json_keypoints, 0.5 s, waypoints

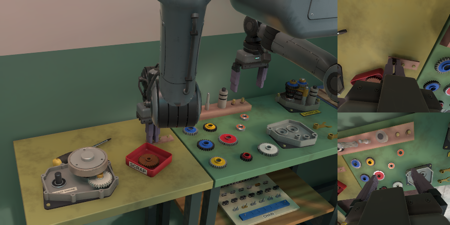R 429 -221 156, 0 0 -100, 0 -100 0, 94. L 429 118 21, 0 0 -100, 1 -100 0, 10. Base. Camera -480 511 682, 78 -38 -50, -41 -91 5
{"right": {"points": [428.5, -220.7, 276.1, 428.5, -163.7, 156.1, 428.5, -277.7, 156.1]}, "left": {"points": [429.2, 117.8, 140.9, 429.3, 103.1, 20.9, 429.1, 132.9, 21.0]}, "base": [0.0, 0.0, 0.000]}

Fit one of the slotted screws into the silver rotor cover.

{"right": {"points": [428.3, -220.7, 276.8, 428.3, -163.7, 156.8, 428.3, -277.7, 156.8]}, "left": {"points": [428.7, 118.2, 154.9, 429.1, 104.6, 34.9, 429.3, 131.4, 34.9]}, "base": [-0.1, 0.5, 0.000]}
